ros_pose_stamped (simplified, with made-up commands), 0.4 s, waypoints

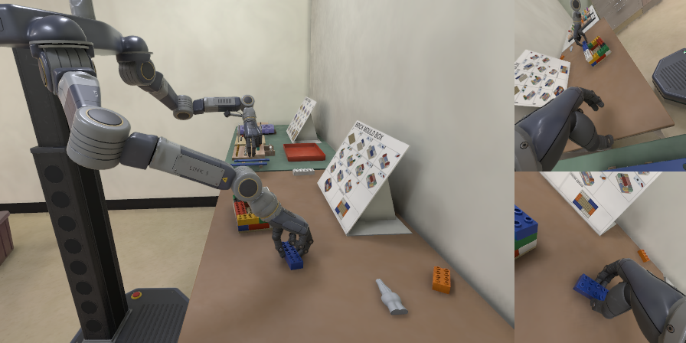R 612 -298 21, 0 0 -100, 97 24 0, 26, tips 15 26 124, 24 67 125, 7 67 125, -10 42 57, -22 41 51. L 482 380 107, 0 0 -100, -23 97 0, 58, tips 15 -10 125, 24 -83 126, 7 -83 125, -10 -40 66, -21 -39 59. Base. Camera 553 -962 465, -3 95 -32, 100 2 -3
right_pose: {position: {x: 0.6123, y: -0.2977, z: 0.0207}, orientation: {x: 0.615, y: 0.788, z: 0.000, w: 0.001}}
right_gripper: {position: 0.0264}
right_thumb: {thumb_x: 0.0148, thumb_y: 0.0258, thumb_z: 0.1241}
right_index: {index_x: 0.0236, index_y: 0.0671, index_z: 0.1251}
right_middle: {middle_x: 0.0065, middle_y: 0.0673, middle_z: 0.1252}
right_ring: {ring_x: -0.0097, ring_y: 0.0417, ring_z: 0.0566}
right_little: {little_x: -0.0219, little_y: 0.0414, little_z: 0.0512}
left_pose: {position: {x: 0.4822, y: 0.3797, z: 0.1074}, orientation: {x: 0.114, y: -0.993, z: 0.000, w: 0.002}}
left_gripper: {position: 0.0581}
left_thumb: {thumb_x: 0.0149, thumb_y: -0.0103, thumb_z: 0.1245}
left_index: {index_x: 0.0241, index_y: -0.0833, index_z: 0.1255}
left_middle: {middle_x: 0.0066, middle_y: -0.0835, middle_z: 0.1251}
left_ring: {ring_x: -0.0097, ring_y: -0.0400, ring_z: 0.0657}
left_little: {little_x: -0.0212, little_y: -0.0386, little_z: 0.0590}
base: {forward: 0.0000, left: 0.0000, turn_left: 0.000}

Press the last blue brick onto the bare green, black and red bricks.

right_pose: {position: {x: 0.6065, y: -0.2873, z: 0.0661}, orientation: {x: 0.617, y: 0.787, z: 0.000, w: 0.001}}
right_gripper: {position: 0.0111}
right_thumb: {thumb_x: 0.0168, thumb_y: 0.0465, thumb_z: 0.1181}
right_index: {index_x: 0.0225, index_y: 0.0576, index_z: 0.1227}
right_middle: {middle_x: 0.0061, middle_y: 0.0581, middle_z: 0.1220}
right_ring: {ring_x: -0.0103, ring_y: 0.0424, ring_z: 0.0558}
right_little: {little_x: -0.0215, little_y: 0.0415, little_z: 0.0511}
left_pose: {position: {x: 0.4821, y: 0.3797, z: 0.1075}, orientation: {x: 0.114, y: -0.993, z: 0.000, w: 0.002}}
left_gripper: {position: 0.0584}
left_thumb: {thumb_x: 0.0150, thumb_y: -0.0105, thumb_z: 0.1248}
left_index: {index_x: 0.0241, index_y: -0.0834, index_z: 0.1256}
left_middle: {middle_x: 0.0066, middle_y: -0.0836, middle_z: 0.1251}
left_ring: {ring_x: -0.0098, ring_y: -0.0398, ring_z: 0.0661}
left_little: {little_x: -0.0204, little_y: -0.0388, little_z: 0.0586}
base: {forward: 0.0000, left: -0.0001, turn_left: 0.000}
